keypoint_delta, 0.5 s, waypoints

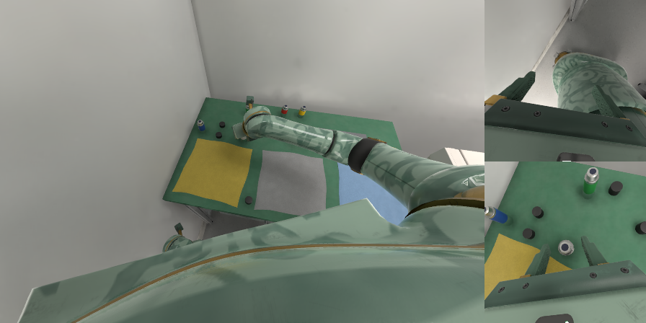R 4 521 425, -21 82 53, 93 0 37, 60. L -204 792 -2, -1 100 0, 97 1 24, 110. Base. Camera 1351, 0 88 48, 100 0 0

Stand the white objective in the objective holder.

R500519500501500501501500500 L499500500502499500502501500 B500500500
